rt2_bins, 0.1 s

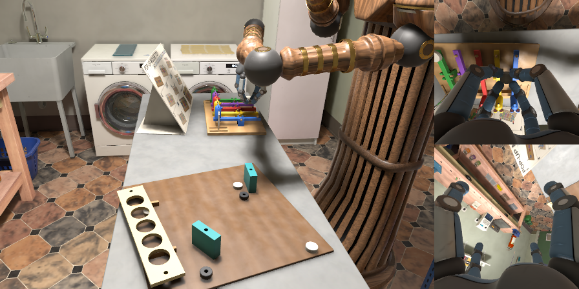R 773 -206 614, 57 3 -82, -1 100 3, 195, tips 0 -110 179, 109 0 179, 0 109 179, -109 0 179. L 415 -199 121, 0 1 -100, -58 81 1, 25, tips 0 23 177, 23 0 177, 0 -22 177, -21 0 177. Base. Camera 897 1077 611, -23 -85 -46, -97 25 3

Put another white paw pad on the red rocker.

0 128 128 128 128 128 128 0 128 128 128 128 128 128 128 128 128 128 128 128 119 114 128 128 128 127 242 128 128 128 128 128 128 128 128 128 128 128 128 128 128 128
